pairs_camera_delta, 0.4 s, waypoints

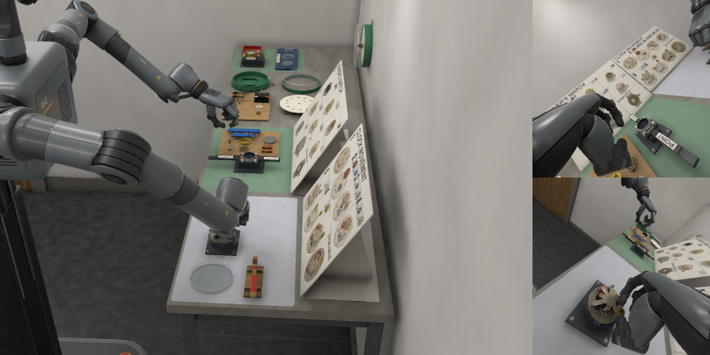R -90 145 1684, 0 84 55, 8 -54 83, 8, tips 17 29 107, 25 63 109, 6 43 75, -13 40 66. L -120 -161 2031, 34 86 39, -86 12 50, 9, tips 17 -28 107, 26 -64 109, 6 -43 74, -13 -40 66. Base. Camera 1092, 1 -84 -55

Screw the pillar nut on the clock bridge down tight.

R: position x=-2 y=-1 z=+1 rotation rx=+0.4 ry=-41.4 rz=-27.3 grip=+1 thumb thumb_x=+0 thumb_y=+0 thumb_z=+0 index index_x=+0 index_y=+0 index_z=+0 middle middle_x=+0 middle_y=+0 middle_z=+0 ring ring_x=+0 ring_y=+0 ring_z=+0 | L: position x=+0 y=+0 z=+0 thumb thumb_x=+0 thumb_y=+0 thumb_z=+0 index index_x=+0 index_y=+1 index_z=+0 middle middle_x=+0 middle_y=+0 middle_z=+0 ring ring_x=+0 ring_y=+0 ring_z=+0 | base forward=+0 left=+0 turn_left=+0.0
